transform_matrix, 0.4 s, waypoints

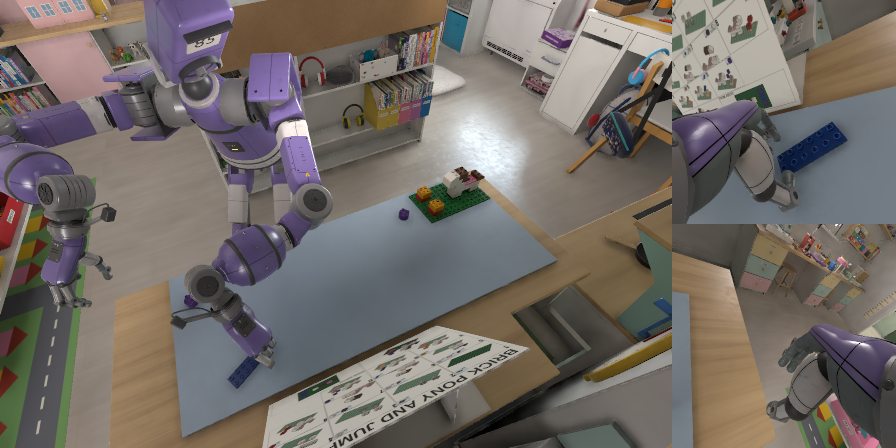R 556 -180 161, 1 0 -100, 95 -30 0, 51, tips 14 14 124, 23 80 126, 7 80 125, -10 40 66. L 643 173 23, 0 0 -100, -58 -82 0, 29, tips 16 -17 107, 16 -77 107, 6 -43 74, -10 -41 66. Base. Camera 861 402 753, -64 -7 -77, -4 100 -5
right matrix: 0.297 0.955 0.005 0.556 0.955 -0.297 0.001 -0.180 0.002 0.005 -1.000 0.161; gripper: 0.051; thumb: 0.014 0.014 0.124; index: 0.023 0.080 0.126; middle: 0.007 0.080 0.125; ring: -0.010 0.040 0.066
left matrix: 0.815 -0.579 0.000 0.643 -0.579 -0.815 -0.003 0.173 0.001 0.002 -1.000 0.023; gripper: 0.029; thumb: 0.016 -0.017 0.107; index: 0.016 -0.077 0.107; middle: 0.006 -0.043 0.074; ring: -0.010 -0.041 0.066
base: 0.000 0.000 0.000

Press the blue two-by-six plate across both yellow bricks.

right matrix: 0.297 0.955 0.005 0.556 0.955 -0.297 0.001 -0.180 0.002 0.004 -1.000 0.161; gripper: 0.052; thumb: 0.015 0.013 0.124
left matrix: 0.814 -0.581 0.001 0.643 -0.581 -0.814 -0.002 0.173 0.003 0.001 -1.000 0.018; index: 0.016 -0.078 0.107
